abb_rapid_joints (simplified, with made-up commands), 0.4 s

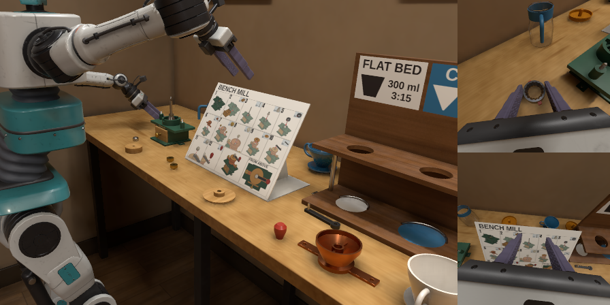R joints 126 58 -109 119 -109 71 68, 557 -261 333, 71 -4 -71, -6 -100 0, 64. L joints 42 55 -50 73 -90 39 -33, 639 359 30, 62 -36 -70, -50 -86 0, 58. Torso joints 376. Base. Camera -198 -1109 492, 61 72 -34, 77 -64 3
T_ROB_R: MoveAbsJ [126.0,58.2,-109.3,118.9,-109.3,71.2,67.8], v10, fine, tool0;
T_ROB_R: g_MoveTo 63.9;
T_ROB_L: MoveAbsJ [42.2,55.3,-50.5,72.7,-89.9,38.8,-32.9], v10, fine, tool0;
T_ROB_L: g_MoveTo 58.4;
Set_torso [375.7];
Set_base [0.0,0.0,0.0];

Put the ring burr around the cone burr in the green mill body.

T_ROB_R: MoveAbsJ [126.0,58.3,-109.3,119.1,-109.3,71.3,67.8], v10, fine, tool0;
T_ROB_L: MoveAbsJ [43.7,57.1,-50.5,75.7,-91.1,40.5,-29.5], v30, fine, tool0;
T_ROB_L: g_MoveTo 48.4;
